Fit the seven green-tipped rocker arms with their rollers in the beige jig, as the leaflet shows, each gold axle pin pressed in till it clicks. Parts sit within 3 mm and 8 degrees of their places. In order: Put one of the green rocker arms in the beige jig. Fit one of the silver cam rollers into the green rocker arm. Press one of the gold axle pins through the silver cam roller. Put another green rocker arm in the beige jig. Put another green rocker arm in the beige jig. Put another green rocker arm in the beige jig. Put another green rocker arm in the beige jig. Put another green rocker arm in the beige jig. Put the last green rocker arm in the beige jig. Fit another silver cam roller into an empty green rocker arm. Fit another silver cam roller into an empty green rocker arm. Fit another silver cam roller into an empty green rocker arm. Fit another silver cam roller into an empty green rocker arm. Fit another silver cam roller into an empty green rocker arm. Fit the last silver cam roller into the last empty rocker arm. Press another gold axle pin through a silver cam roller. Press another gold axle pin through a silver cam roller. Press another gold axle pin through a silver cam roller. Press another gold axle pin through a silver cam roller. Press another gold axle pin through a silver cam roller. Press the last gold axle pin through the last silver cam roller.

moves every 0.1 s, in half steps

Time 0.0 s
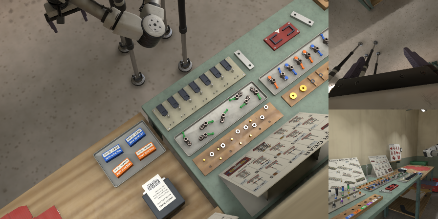C568 R395787453500600499408500460110e472769431

hold
B505499500
B517498500
B534496500
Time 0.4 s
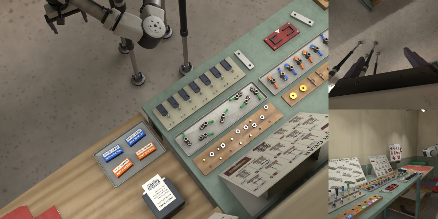C568 R395787452500600499408499460110e473769429

B548494500
B555493500
B553493501
B543495501
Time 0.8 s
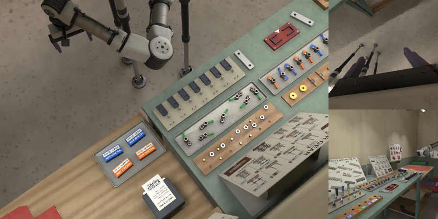C568 R401788431500600500408500460110e478769410

B527497500
hold
hold
hold
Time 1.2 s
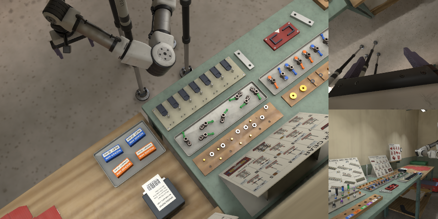C568 R403787425500600499408499460110e480769403

hold
hold
hold
hold
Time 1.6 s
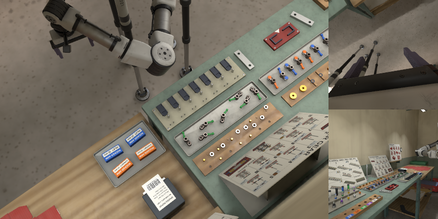C568 R403787425500600499408499460110e480769403

hold
hold
R514506493500492500460e528486500
R535510485500484500460e555472503
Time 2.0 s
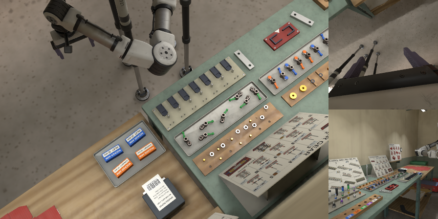C568 R405788424500600499410499457110e482768403

R566520471500472500460e602452511
R588528461500464500500e632442523
R602532453500458500460e647432539
R604534453502456499460e639434553
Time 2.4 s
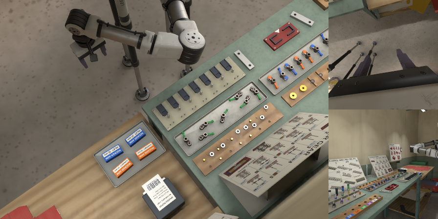C568 R422794417500600499423499436070e505757407

R605534454502456499460e625460556
R606534452502456499460
R606534452500458500468
R606536452500456500500
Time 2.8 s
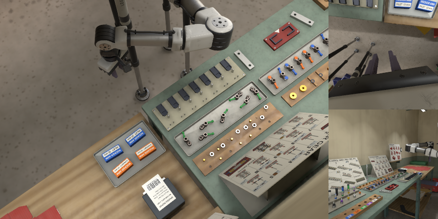C568 R443801407500600500446500416027e529754418

R604534453500456500500
R604534453500456500500
R605534450499458498500
R606534452499458498500e564518562
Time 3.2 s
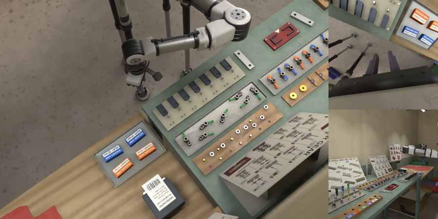C568 R464808397500600500473500404027e545760430

R604534453500458500500e557514562
R604534453500456500500
R604534453500456500500
R606534452499458498500
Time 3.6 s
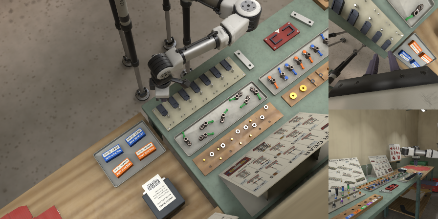C568 R485815388500600500503500400027e556764441

R606536452499458498500
R603536451499458498500e525514538
R603538451500456500500e518510530
R602542453500456500500
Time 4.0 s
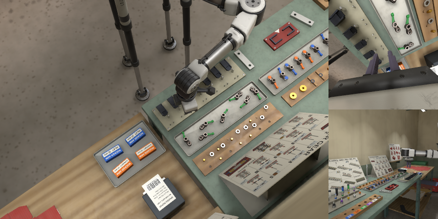C568 R506822378500600501532501405027e561767449

R596548455500458500500
R585550460499460498500
R558546472499468498500
R531538486499476498500e502530506
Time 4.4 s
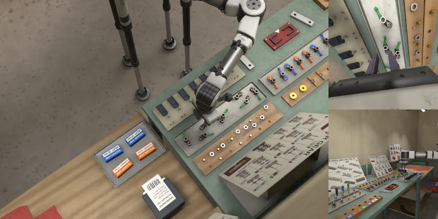C568 R521831372500600501555501417027e562772451

R512526493e501524504
R504516499e501516504
R500508500
hold
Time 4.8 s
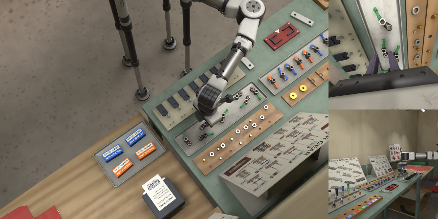C568 R522835371500600500558500418027e562776451

hold
hold
R504514499500502500500
R506526500500506500500
R504538500
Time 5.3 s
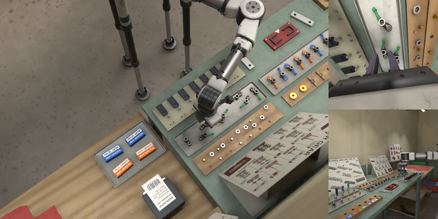C568 R523837371500600500556500417027e562777452

R503536501
R500526500
R500514500
R500506500
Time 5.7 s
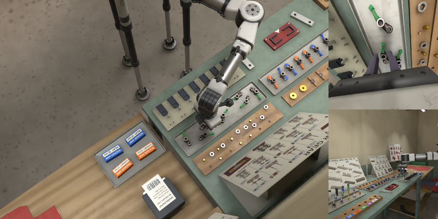C568 R523842371500600500556500417027e562781452

hold
hold
R500500500500500500482
hold
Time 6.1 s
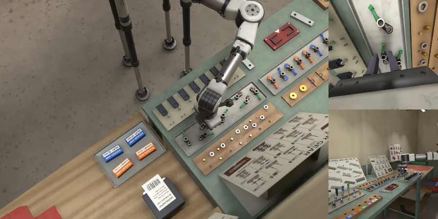C568 R523843371500600500556500417026e562781452

hold
hold
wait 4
R500486500
R499470503
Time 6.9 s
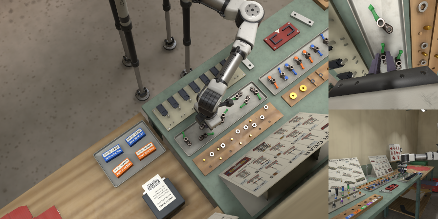C568 R523842371500600500556500417016e562780452

R500456511500504500500e505476509
R498454524500510500500e511470519
R496462536500530500500
R494478547501552502500
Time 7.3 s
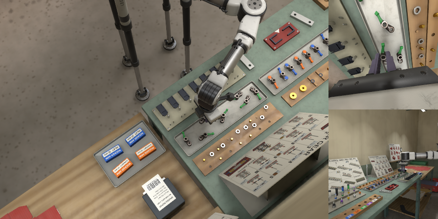C568 R523834376501600500548500412016e564776455

R496488551501570502500
R496494553501580502500e518492542
R494498553500584500500e515494539
R495498555500586500500e513496540
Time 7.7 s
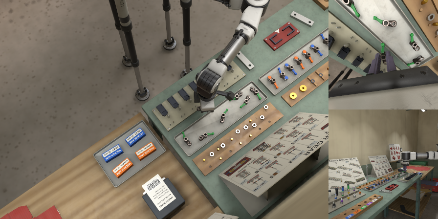C568 R522832386500600500497500400016e567775463

R494498553501586502500e514496544
R495502555501586502500e511498541
R494502553500584500500e512500543
R496500551500578500500e512496543
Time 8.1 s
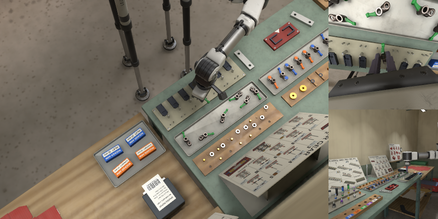C568 R521832397500600500442500419016e570774472

R497504544500560500500e506498534
R497504533500538500500
R496506518500518500500
R498510507
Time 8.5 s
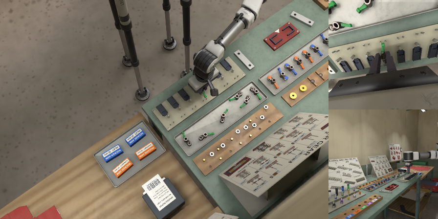C568 R520833404500600500420500440016e571774478

R500506500
hold
R500500500500500500500
hold
R500500500
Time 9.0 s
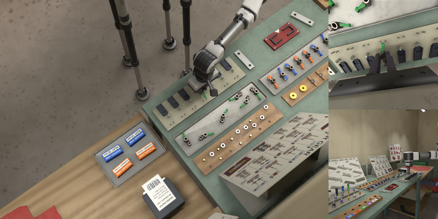C568 R520834404500600500420500440016e571775478

hold
hold
R500504500
R500510500
R500516500
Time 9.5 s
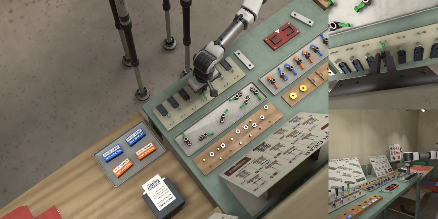C568 R520835404500600500420500440016e571775478

R500522500
R501524502
R500524500
R500516500
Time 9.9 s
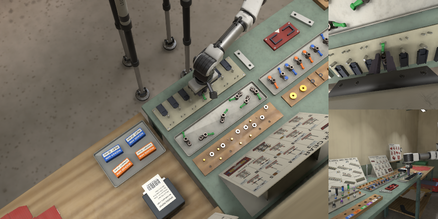C568 R520840404500600500420500440016e571778478

R500508500
R500504500
hold
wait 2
R500500500500500500514
